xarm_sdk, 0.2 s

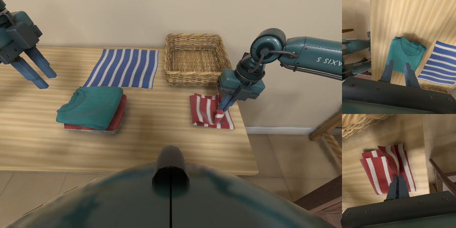R 439 -168 36, -1 22 -97, -6 -97 -22, 3. L 402 293 182, -1 -14 -99, 100 -4 -1, 28. Base. Head 0 52. Camera 104 0 425, 62 0 -79, 0 -100 0
right.set_servo_cartesian([439.1, -168.0, 35.6, -167.2, 1.3, -3.3])
right.set_gripper_position(25)
left.set_servo_cartesian([401.7, 292.9, 181.7, -179.7, 7.9, 87.6])
left.set_gripper_position(215)
base.move(0.0, 0.0, 0.0)
head.move(-0.1, 51.9)

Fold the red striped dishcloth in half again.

right.set_servo_cartesian([439.5, -168.9, 27.0, -166.4, 1.2, -3.3])
right.set_gripper_position(43)
left.set_servo_cartesian([401.5, 292.9, 181.7, -179.6, 7.9, 87.6])
base.move(0.0, 0.2, 0.0)
head.move(0.0, 51.9)
